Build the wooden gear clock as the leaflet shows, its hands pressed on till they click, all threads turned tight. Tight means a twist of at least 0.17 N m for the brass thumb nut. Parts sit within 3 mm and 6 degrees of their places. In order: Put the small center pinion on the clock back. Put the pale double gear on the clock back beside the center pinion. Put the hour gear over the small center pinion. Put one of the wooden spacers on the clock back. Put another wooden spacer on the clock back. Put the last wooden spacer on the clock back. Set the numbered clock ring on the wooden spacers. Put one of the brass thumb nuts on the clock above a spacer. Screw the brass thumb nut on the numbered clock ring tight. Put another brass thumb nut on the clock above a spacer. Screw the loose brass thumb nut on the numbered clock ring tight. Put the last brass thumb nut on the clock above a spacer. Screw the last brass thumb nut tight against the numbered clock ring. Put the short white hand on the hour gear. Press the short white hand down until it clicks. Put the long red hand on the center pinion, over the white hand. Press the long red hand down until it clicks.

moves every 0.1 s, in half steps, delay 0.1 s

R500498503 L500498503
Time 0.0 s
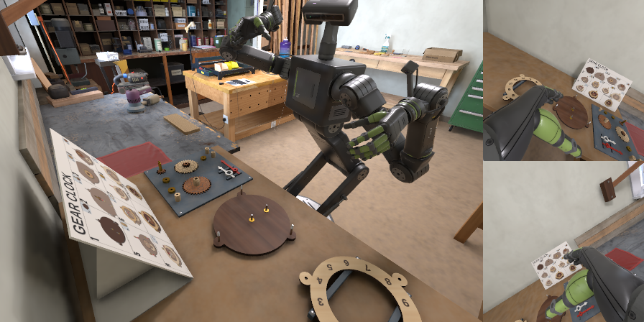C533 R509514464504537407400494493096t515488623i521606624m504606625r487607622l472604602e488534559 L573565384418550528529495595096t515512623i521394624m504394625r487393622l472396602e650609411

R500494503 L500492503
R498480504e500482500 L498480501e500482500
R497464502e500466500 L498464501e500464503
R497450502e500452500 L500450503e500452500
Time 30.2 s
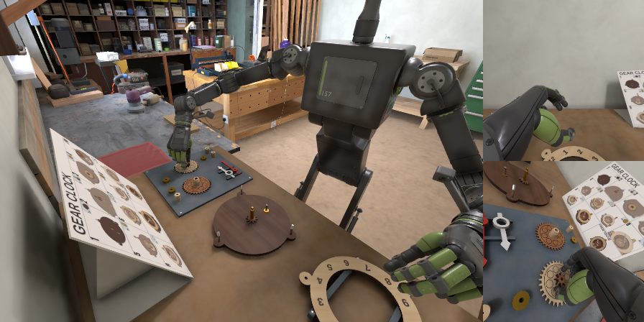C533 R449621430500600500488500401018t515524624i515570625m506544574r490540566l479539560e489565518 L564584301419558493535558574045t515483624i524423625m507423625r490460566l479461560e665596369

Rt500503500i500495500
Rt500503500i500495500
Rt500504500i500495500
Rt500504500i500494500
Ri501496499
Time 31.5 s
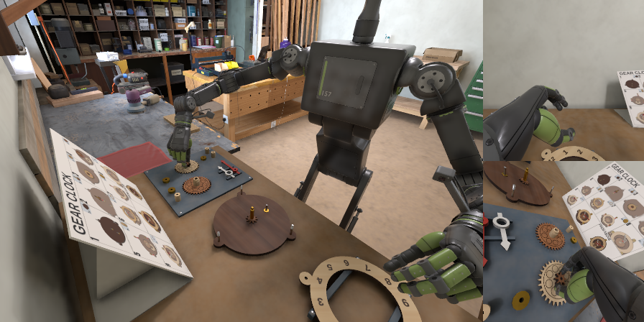C533 R449621430500600500488500401010t515529624i516563625m506544569r491540560l479539555e489565518 L564584301419558493535558574045t515483624i524423625m507423625r490460566l479461560e665596369

R503494500m500500497r499501498l500501498
R503476500
R503452500
R504428499m500500498r500502499l500501499
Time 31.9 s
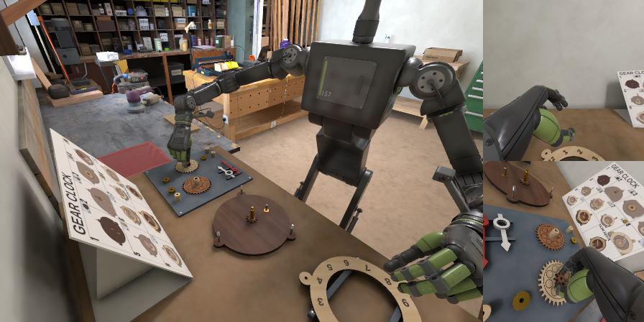C533 R449618430499600500488500401010t515529624i516563625m506544565r490541558l479540552e488563519 L564584301419558493535558574045t515483624i524423625m507423625r490460566l479461560e665596369

R511414492
R532422476500502500500
R558444457500504500500
R574468445500504500500
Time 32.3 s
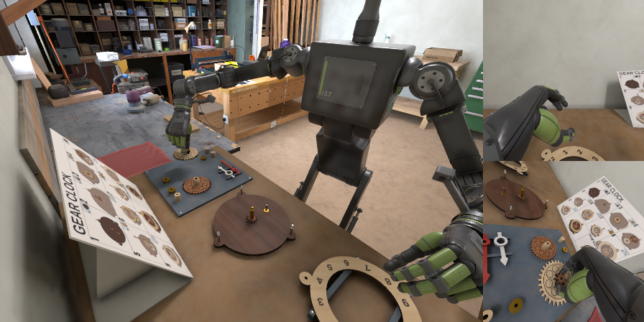C533 R452603428499600500488500401010t515529624i516563625m507544563r490542557l478541551e487560519 L564584301419558493535558574045t515483624i524423625m507423625r490460566l479461560e665596369

R581488438500504500500
R584498435
R582498437499504498500
R581498438
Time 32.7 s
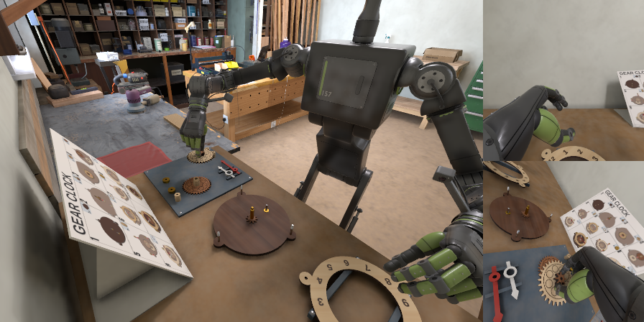C533 R471600413499600500485500401010t515529624i516563625m507544563r490542557l478541551e485566509 L564584300419558493535558574045t515483624i524423625m507423625r490460566l479461560e665596369

R582498439500504500500i500494499
R584500438500504500500
R582498437500504500500
R582498437500504500500
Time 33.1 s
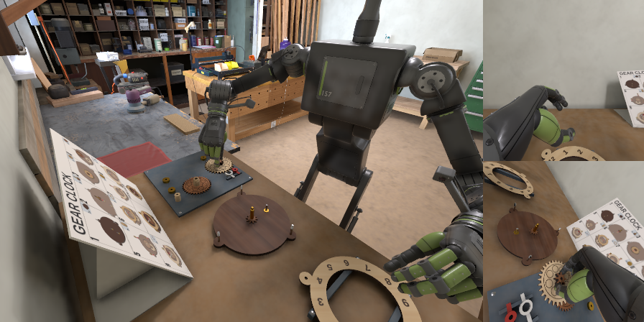C533 R486600401500600500482500402010t515529624i515563625m507544563r490542557l478541551e485572498 L564584300419558493535558574045t515483624i524423625m507423625r490460566l479461560e665596369

R582498437500504500500
R582498439500504500500
R582498439
R581502438498504501500e526516411
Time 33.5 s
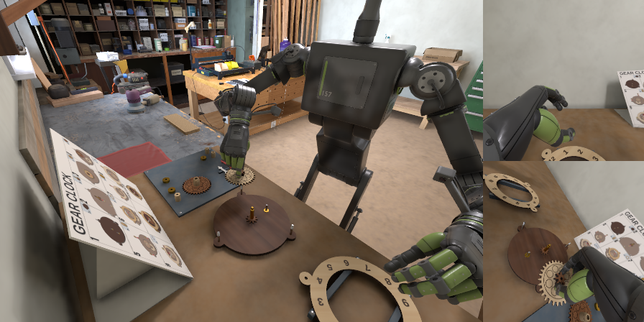C533 R506600385500600501479501402010t515529624i515563625m507544563r490542557l478541551e490580474 L564584300419558493535558574045t515483624i524423625m507423625r490460566l479461560e665596369

R578510440498504501500
R561530455500504500500
R543548471
R522548486
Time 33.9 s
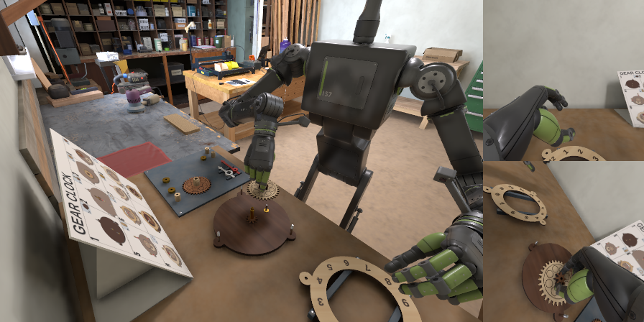C533 R520605373499600501476501403010t515529624i515563625m507544563r490542557l478541551e496584461 L564584300419558493535558574045t515483624i524423625m507423625r490460566l479461560e665596369

R506536498
R500518503
hold
R500498503
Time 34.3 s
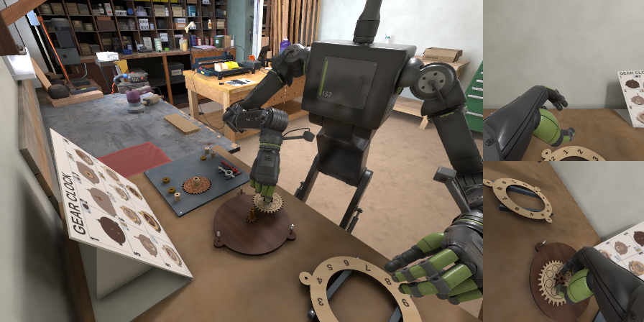C533 R522612372500600501476500403010t515529624i515563625m507544563r490542557l478541551e498586462 L564584300419558493535558574045t515483624i524423625m507423625r490460566l479461560e665596369

hold
hold
R500498503500502500500
R500500503497502500500
R498502501497502500500
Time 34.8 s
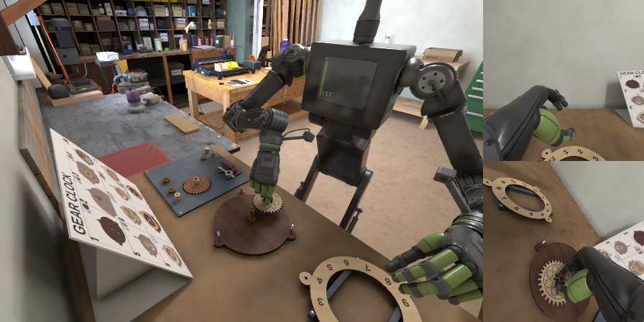C533 R522612372500600500475500403010t515529624i515563625m507544563r490542557l478541551e498587462 L564584300419558493535558574045t515483624i524423625m507423625r490460566l479461560e665596369

R497504502496504501500
R497504502
hold
hold
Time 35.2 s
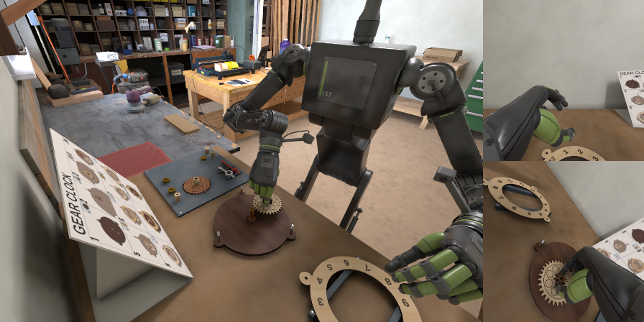C533 R522613372499600498473498404010t515529624i515563625m507544563r490542557l478541551e498588464 L564584300419558493535558574045t515483624i524423625m507423625r490460566l479461560e665596369

hold
hold
R500498503
R498498504
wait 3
R500500503
R501502502
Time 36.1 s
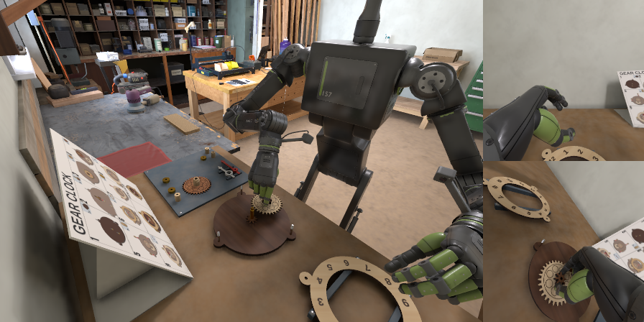C533 R521613372499600498473498404010t515529624i515563625m507544563r490542557l478541551e498588464 L564584300419558493535558574045t515483624i524423625m507423625r490460566l479461560e665596369

R501502502
R501502502
R500504503
R500504503
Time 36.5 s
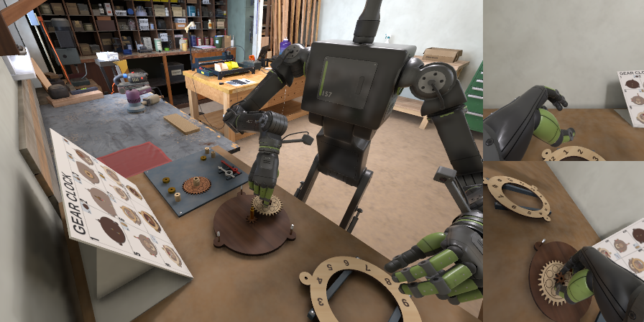C533 R521614372499600498473498404010t515529624i515563625m507544563r490542557l478541551e498588464 L564584300419558493535558574045t515483624i524423625m507423625r490460566l479461560e665596369

R500504503
R500506503
R500508503
R500508503
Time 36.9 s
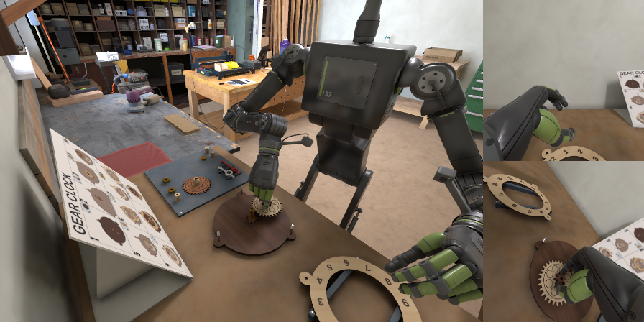C533 R521616372499600498473498404010t515529624i515563625m507544563r490542557l478541551e499589464 L564584300419558493535558574045t515483624i524423625m507423625r490460566l479461560e665596369

R500508503
R500508503
R500508503
R500508503
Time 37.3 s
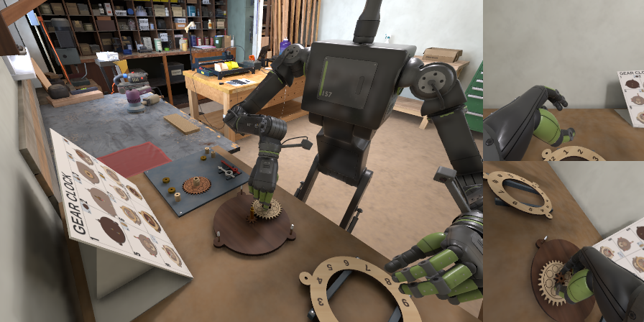C533 R521618372499600498474498404010t515529624i515563625m507544563r490542557l478541551e499589465 L564584300419558493535558574045t515483624i524423625m507423625r490460566l479461560e665596369

R500506503
R500504503t499505499i501493498
R500502503
hold
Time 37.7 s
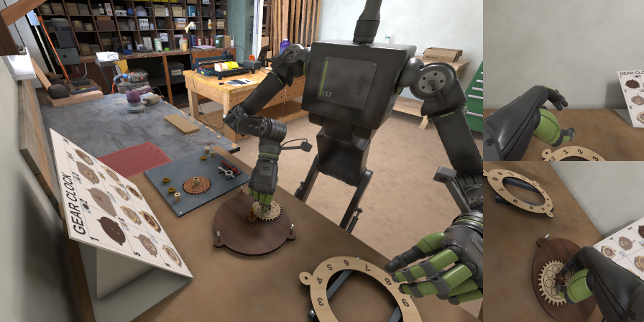C533 R522619372499600498474498404010t515529624i515563625m507544563r490542557l478541551e500590466 L564584300419558493535558574045t515483624i524423625m507423625r490460566l479461560e665596369

R500500503
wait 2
Rt500503499i500497499
Rt500499500i500499500
Rt500498500i500502500
Rt500496500i500504500
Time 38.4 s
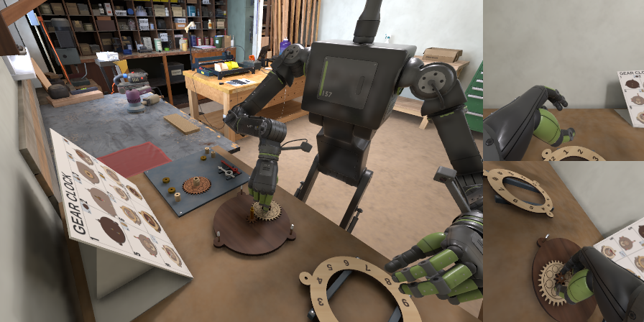C533 R522619372499600498473498404011t515527624i515564625m507544563r490542557l478541551e500590466 L564584300419558493535558574045t515483624i524423625m507423625r490460566l479461560e665596369

Rt500492500i500510500m500500502r500500502l500499502
Rt500491500i500511500m500497504l500499504
Rt501491501i500509500m500499507r500498506l500499503
Rt501494501i500506500m500500506r500499504l501499505
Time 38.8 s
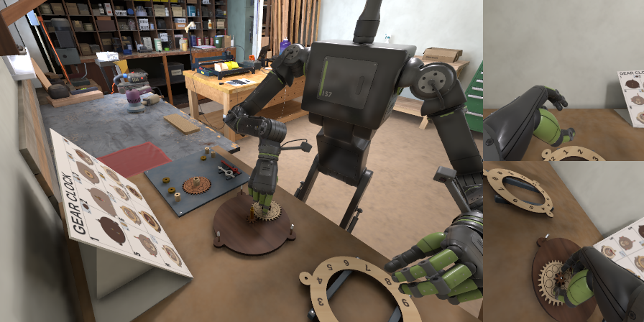C533 R521619372499600498473498404023t515520624i515573625m507542566r490542559l478540554e500590466 L564584300419558493535558574045t515483624i524423625m507423625r490460566l479461560e665596369

Rt501496501m500501506r500501503
Rt500505500i500498500r500499504l501500504
Rt501514498i501489499m500501500r500499501l500501500
Rt501520496i502483497m500500497r500500497l500500497
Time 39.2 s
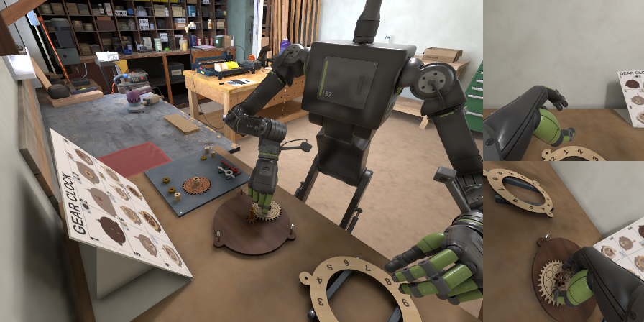C533 R521619372499600498473498404021t516522624i516573625m507543573r490540565l479539559e500590466 L564584300419558493535558574045t515483624i524423625m507423625r490460566l479461560e665596369

Rt501517496i502484497r500500497l501500497
Rt499491501i499507501m500500502r500500502l500500502
Rt499488502i498511502m500500502r500499503l500499502
R500494503t499487502i498512502m500500502r500500502l500500502
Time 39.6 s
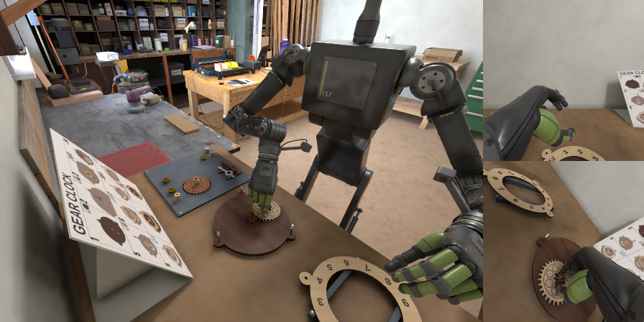C533 R521620372499600498473498404014t515526623i516568624m507543572r490540564l479539558e500590466 L564584300419558493535558574045t515483624i524423625m507423625r490460566l479461560e665596369

R498478504t500491501m500500502r500500502l500500501
R490458507t500499500i500499500
R465450521t500504500i500496500
R441456534t500505500
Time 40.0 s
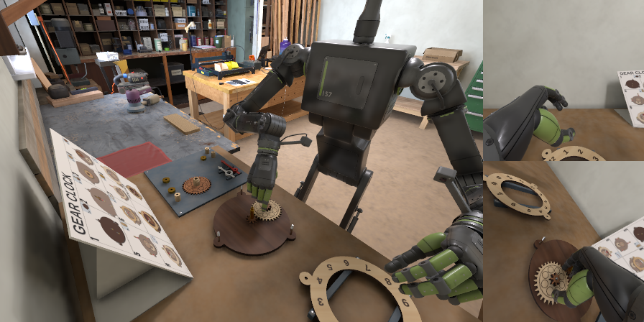C533 R518613373499600498473498404026t515518625i515574626m507543574r490540566l478539559e497587466 L564584300419558493535558574045t515483624i524423625m507423625r490460566l479461560e665596369

R420472547e460468557
R411490551e463468567
R408496551
R408498548
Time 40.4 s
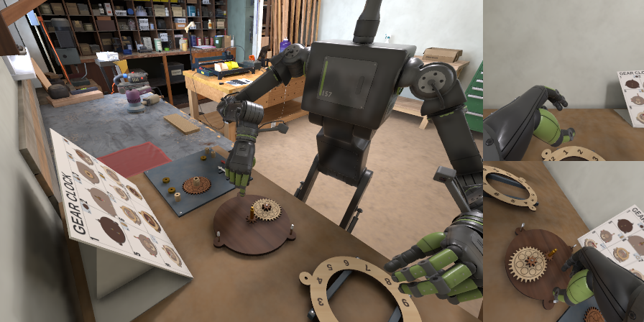C533 R503609382499600498473498404022t515521625i515573626m507543574r490540566l478539559e491582476 L564584300419558493535558574045t515483624i524423625m507423625r490460566l479461560e665596369

R407498549502500499500
R408500551
R408498551
R408498551
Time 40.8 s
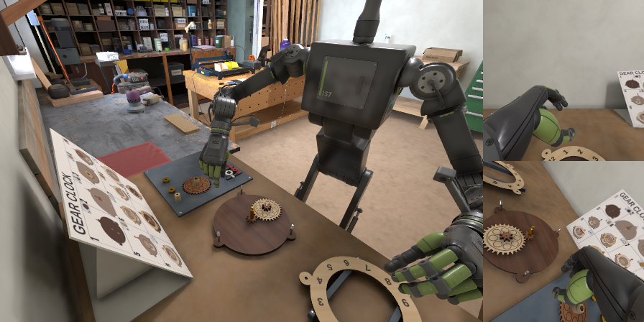C533 R480609394500600499473499404022t515521625i515573626m507543574r490540566l478539559e486575493 L564584300419558493535558574045t515483624i524423625m507423625r490460566l479461560e665596369

R415498546
R429500538
R452510526
R478518514
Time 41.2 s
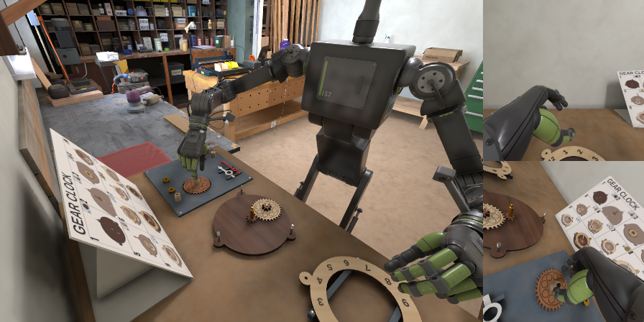C533 R465610402500600499474499404022t515521625i515573626m507543574r490540566l478539559e485571500 L564584301419558493535558574045t515483624i524423625m507423625r490460566l479461560e665596369

R494514505
hold
R503498500
hold
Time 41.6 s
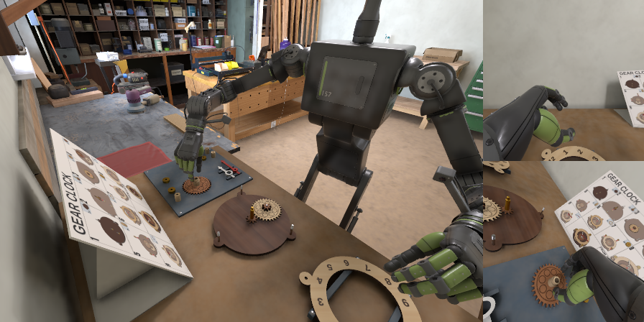C533 R464612402500600499473499404022t515521625i515573626m507543574r490540566l478539559e485571500 L564584300419558493535558574045t515483624i524423625m507423625r490460566l479461560e665596369

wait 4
R503498500
hold
hold
hold
R501506502502498499500
R501518502
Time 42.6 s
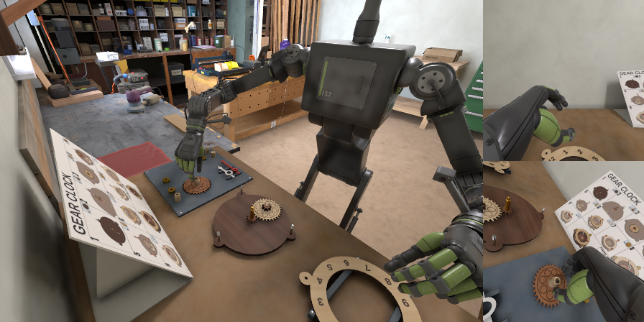C533 R464612402500600499473499404022t515521625i515573626m507543574r490540566l478539559e485571500 L564584300419558493535558574045t515483624i524423625m507423625r490460566l479461560e665596369

R501526502503500500500
R500530503
R501524502
R501516502
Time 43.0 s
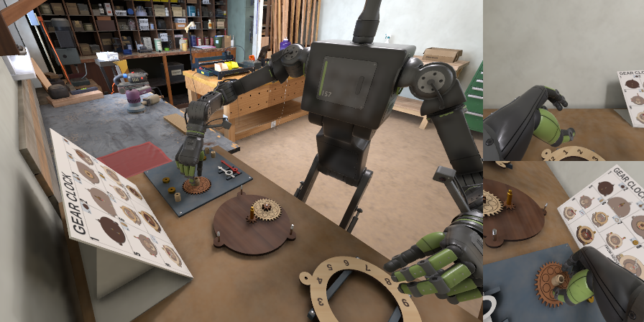C533 R464618402500600501474501403022t515521625i515573626m507543574r490540566l478539559e486573499 L564584300419558493535558574045t515483624i524423625m507423625r490460566l479461560e665596369

R501506502
hold
hold
R501498502t500505500i500493500
hold
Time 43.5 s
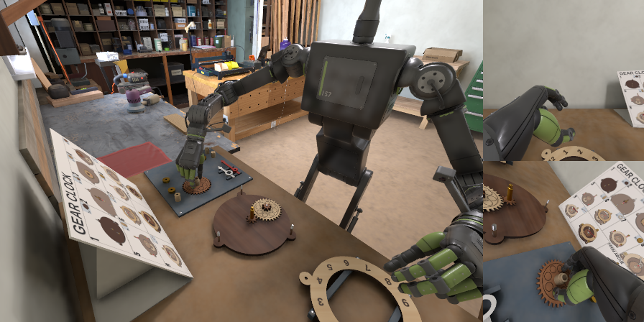C533 R464620402500600501474501403022t515521625i515573626m507543574r490540566l478539559e486574499 L564584300419558493535558574045t515483624i524423625m507423625r490460566l479461560e665596369

Rt500505500i500492500
Rt500505500i501492500
Rt500505500i501492500
Rt500505499i501492499
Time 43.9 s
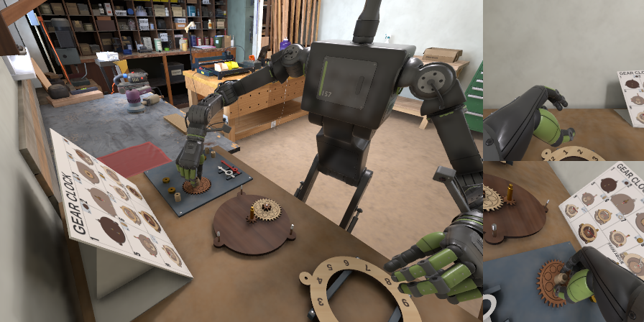C533 R464620402500600501474501403010t515527625i515562626m507543574r490540566l478539559e486574499 L564584300419558493535558574045t515483624i524423625m507423625r490460566l479461560e665596369

Ri501494498
Rt501511497i502489496m500500497r500500498l500500498
Rt502517495i503484494r500500497l501500497
Rt501518495m500500497r500500497
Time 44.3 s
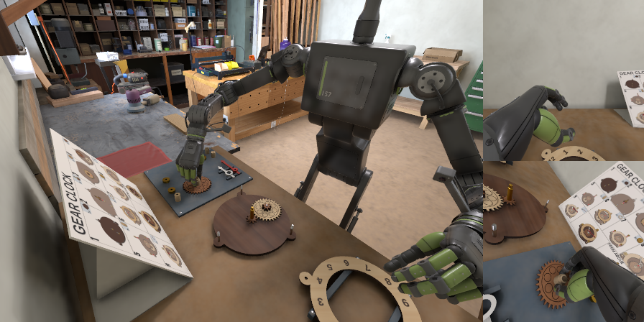C533 R464620402500600501474501403008t515528625i516560626m507543573r490540565l478539558e486574499 L564584300419558493535558574045t515483624i524423625m507423625r490460566l479461560e665596369

Ri502483494m500500497r500500497l501501497
Rt502517495m500500497r500500497
Rm500500497r500500497l500500498
Rm500500497r500500497l500500498
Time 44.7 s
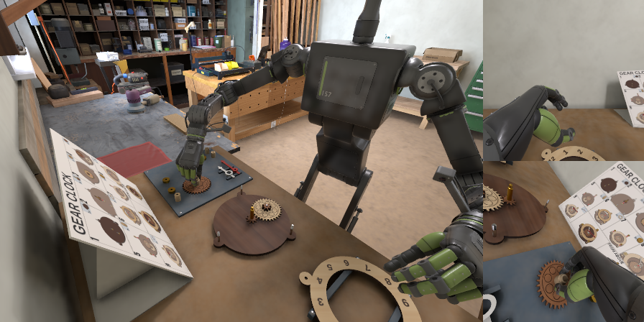C533 R464620402500600501474501403008t515529624i516560626m507543569r490540561l479540555e486574499 L564584300419558493535558574045t515483624i524423625m507423625r490460566l479461560e665596369

hold
R503486500m500500497r500501497l500501498
R503464500
R508438494m500500497l500501498
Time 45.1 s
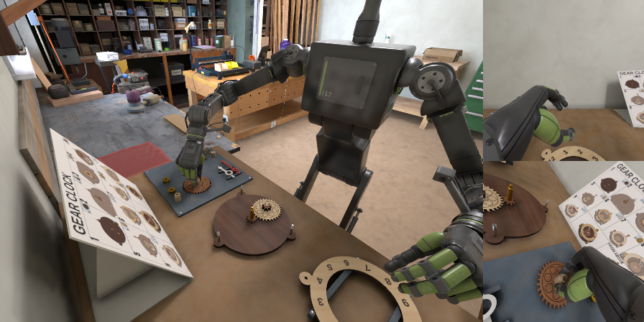C533 R464619402500600501474501403008t515529624i516560626m507544566r491540558l479540553e486574499 L564584300419558493535558574045t515483624i524423625m507423625r490460566l479461560e665596369

R519420486m500501498r499501499l500501499
R540422470
R560440453
R575464440m500501499r500502499
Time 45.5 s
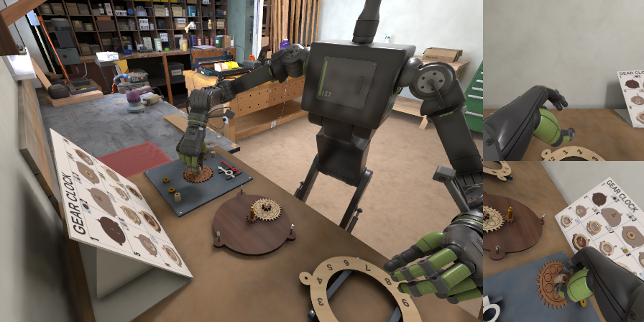C533 R470603397500600500474500403008t515529624i516560626m507545563r490542557l478542551e484571493 L564584301419558493535558574045t515483624i524423625m507423625r490460566l479461560e665596369

R582482432
R582496432500502500500e508514424
R582498432
R581498435
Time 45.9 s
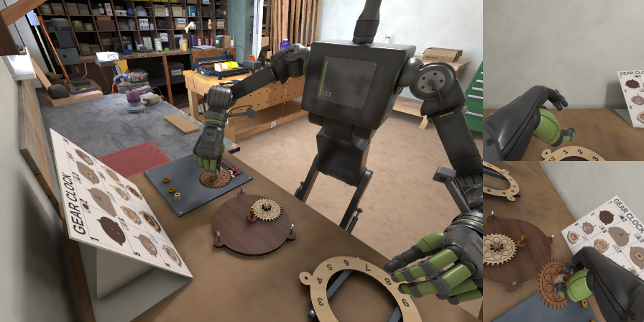C533 R487600383500600501473501404009t515529624i516560626m507545563r490543556l478542551e485574476 L564584300419558493535558574045t515483624i524423625m507423625r490460566l479461560e665596369

R583498434
R580498436
R573500441
R554506455
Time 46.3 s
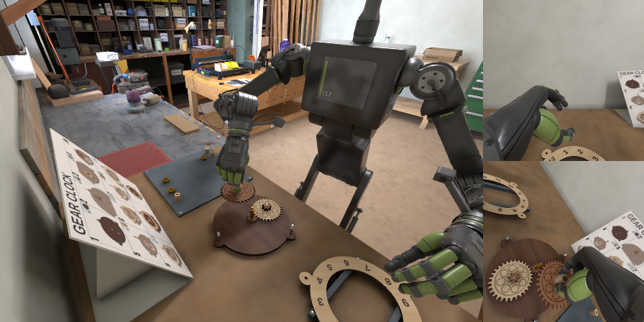C533 R504601368500600501473501404009t515529624i516560626m507545563r490543556l478542551e491576459 L564584300419558493535558574045t515483624i524423625m507423625r490460566l479461560e665596369

R531514475
R514516492
hold
hold
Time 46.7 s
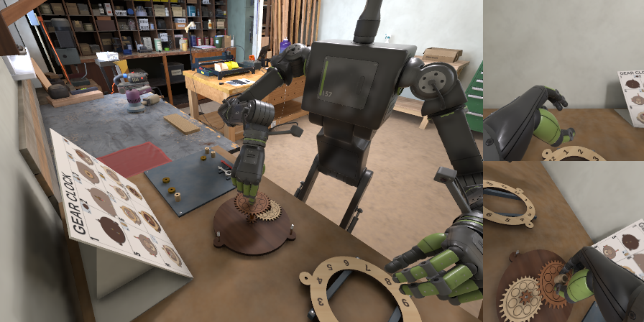C533 R510604363500600501473501404009t515529624i516560626m507545563r490543556l478542551e494578456 L564584300419558493535558574045t515483624i524423625m507423625r490460566l479461560e665596369

hold
hold
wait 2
R498498504
hold
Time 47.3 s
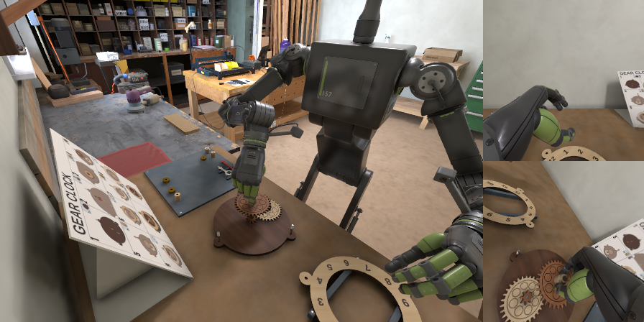C533 R510604363500600501473501404009t515529624i516560626m507545563r490543556l478542551e494578456 L564584300419558493535558574045t515483624i524423625m507423625r490460566l479461560e665596369

hold
hold
R498502501498502501500
R500504500
R502506499497502500500
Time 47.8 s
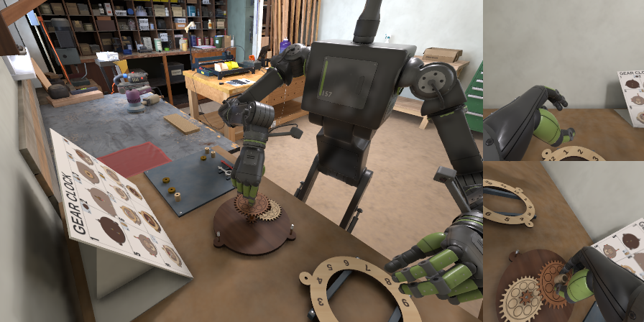C533 R510604362500600500472500404009t515529624i516560626m507545563r490543556l478542551e494578456 L564584300419558493535558574045t515483624i524423625m507423625r490460566l479461560e665596369

R502504499
hold
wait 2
R500500503
R501502502500502503500
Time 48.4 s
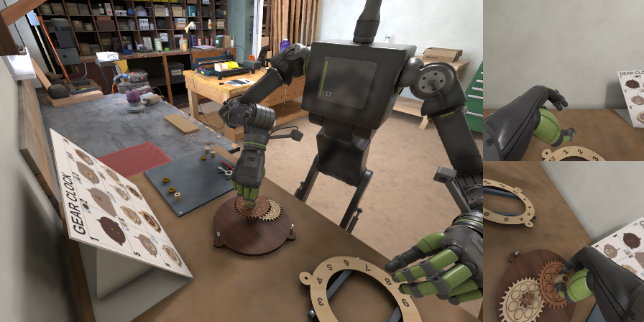C533 R510605362500600499472499404009t515529624i516560626m507545563r490543556l478542551e495579456 L564584300419558493535558574045t515483624i524423625m507423625r490460566l479461560e665596369

R501502502
R502502503
R500502503
R500504503
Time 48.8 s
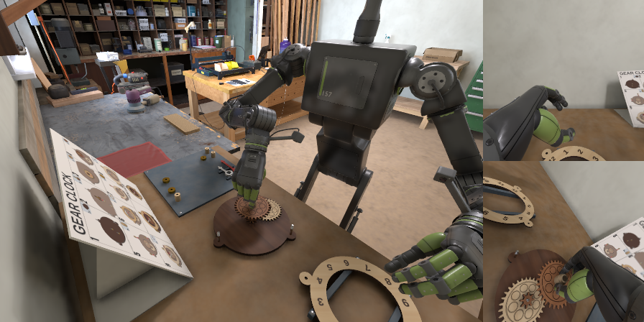C533 R510606362499600499471499404009t515529624i516560626m507545563r490543556l478542551e495580456 L564584300419558493535558574045t515483624i524423625m507423625r490460566l479461560e665596369

R500504503
R500506503
R500506503
R500508503
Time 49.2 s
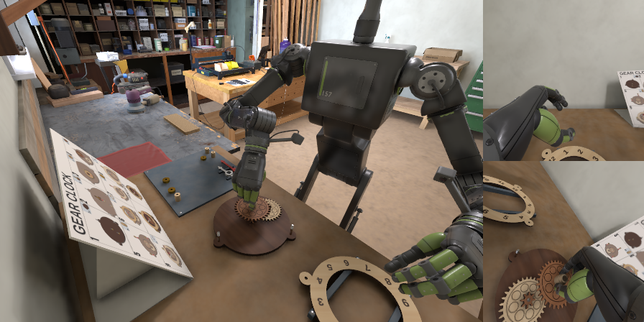C533 R510608362499600499471499404009t515529624i516560626m507545563r490543556l478542551e495580456 L564584300419558493535558574045t515483624i524423625m507423625r490460566l479461560e665596369

R500508503
R500508503
R500510503
R500510503
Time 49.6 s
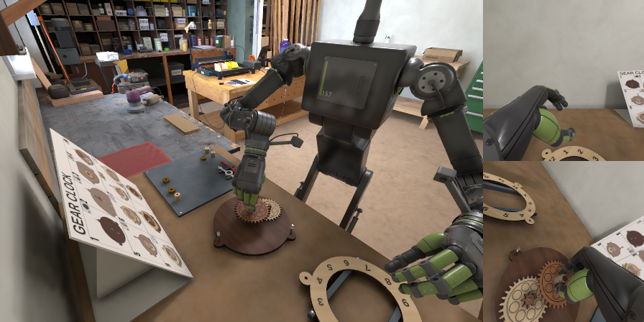C533 R510610362499600499471499404009t515529624i516560626m507545563r490543556l478542551e496581457 L564584300419558493535558574045t515483624i524423625m507423625r490460566l479461560e665596369

R500510503
R500508503
R501508502
R501508502
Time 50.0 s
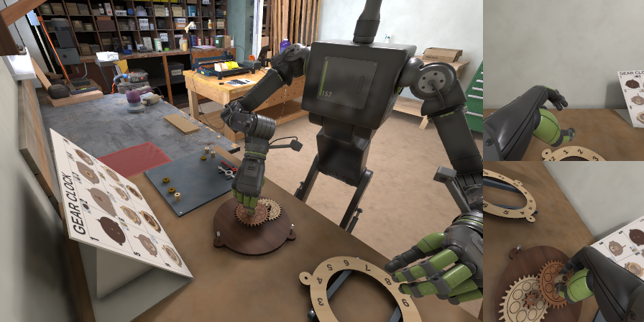C533 R510612362499600499471499404009t515529624i516560626m507545563r490543556l478542551e496582457 L564584300419558493535558574045t515483624i524423625m507423625r490460566l479461560e665596369

R501510502
R500510503
R500508503
R500508503t502512497i502488496
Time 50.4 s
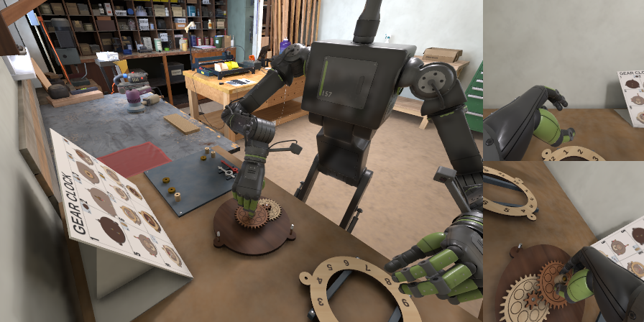C533 R510615362499600499471499404009t515529624i516560626m507545563r490543556l478542551e497583458 L564584300419558493535558574045t515483624i524423625m507423625r490460566l479461560e665596369

R500506503t501508498i501492498
R501506502m500499501
Rr500499501
Rl500500501
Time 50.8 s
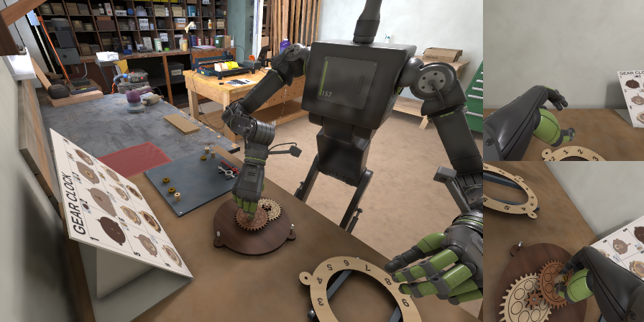C533 R510617362499600499471499404009t515528624i515560626m507545563r490543556l478542551e497584458 L564584300419558493535558574045t515483624i524423625m507423625r490460566l479461560e665596369

hold
R500500503
hold
Rt501504499i501496499
